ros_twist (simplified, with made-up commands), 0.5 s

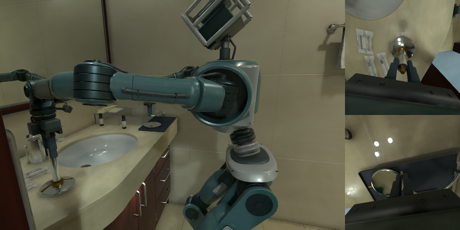R 508 -499 71, 1 1 -100, -3 -100 -1, 7. L 582 279 132, 0 0 -100, -91 41 0, 23. Base. Camera 57 767 406, 21 -94 -25, -98 -22 -2

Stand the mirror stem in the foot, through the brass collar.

right_twist: {linear: {x: -0.020, y: 0.231, z: 0.091}, angular: {x: 0.23, y: -0.18, z: 0.33}}
right_gripper: {position: 0.000}
left_twist: {linear: {x: 0.000, y: 0.000, z: -0.001}, angular: {x: 0.01, y: 0.01, z: -2.15}}
left_gripper: {position: 0.000}
cmd_vel: {linear: {x: 0.000, y: 0.000}, angular: {z: 0.000}}
